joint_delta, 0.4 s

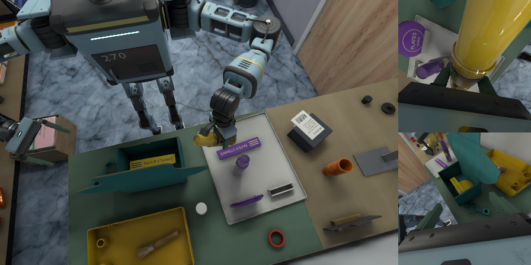R joints 115 76 -101 113 -52 46 -43, 453 -252 284, 32 75 -58, 92 -40 0, 110. L joints 106 58 -93 104 -96 79 -26, 503 313 189, 23 -4 -97, -93 -31 -21, 55. Torso joints 503. Base. Camera 755 206 940, -37 4 -93, 18 98 -3

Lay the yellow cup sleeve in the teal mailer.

R497499498498502499497500 L521309479445474601585498 T501
